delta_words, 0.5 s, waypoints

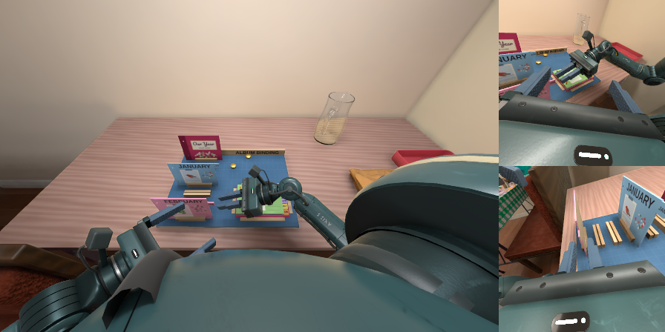R -83 447 272, -94 34 0, 0 0 100, 20. L -122 349 156, 68 20 70, 72 -1 -70, 110. Base. Head -27 46. Camera 1332, 0 72 69, 100 0 0

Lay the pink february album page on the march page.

R left 62 down 22 near 1 tipaway 0 B500500500 E501500
